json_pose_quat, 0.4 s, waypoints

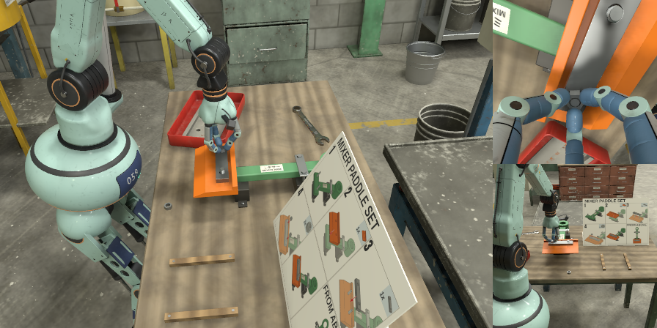R 364 -14 123, 1 0 -100, -99 -16 -1, 14, tips 0 -15 147, 13 7 146, -14 7 146. Base. Camera 683 -880 783, -22 75 -62, 97 24 -4
{"arm": {"position": [0.364, -0.014, 0.123], "rotation": [0.004, -0.762, 0.647, -0.003], "gripper": 0.014, "thumb": [0.000, -0.015, 0.147], "index": [0.013, 0.007, 0.146], "middle": [-0.014, 0.007, 0.146]}, "base": [0.000, 0.000, 0.000]}

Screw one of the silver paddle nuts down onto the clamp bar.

{"arm": {"position": [0.363, -0.014, 0.122], "rotation": [0.004, -0.864, 0.504, -0.002], "gripper": 0.029, "thumb": [0.000, -0.024, 0.146], "index": [0.020, 0.012, 0.146], "middle": [-0.019, 0.010, 0.146]}}
